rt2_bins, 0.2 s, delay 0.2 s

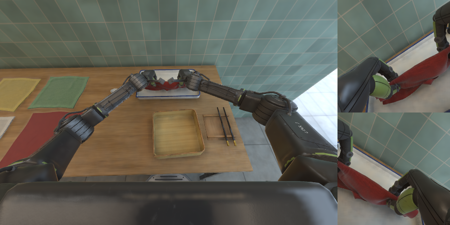R 655 -67 49, 30 15 -94, 95 4 31, 1, tips 15 30 124, 24 46 124, 6 46 125, -10 42 57, -21 41 52. L 653 85 46, 29 -15 -95, -95 5 -30, 0, tips 16 -37 125, 24 -51 125, 7 -50 127, -10 -43 57, -22 -41 52. Base. Head 0 57. Camera 95 0 586, 54 0 -84, 0 -100 0

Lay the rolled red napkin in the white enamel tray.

0 124 128 126 129 119 128 255 128 128 128 128 128 128 128 128 128 128 128 128 128 128 128 124 128 127 128 120 128 255 128 128 128 128 128 128 128 128 128 128 128 128 128 128 128 128 128 128 128 128
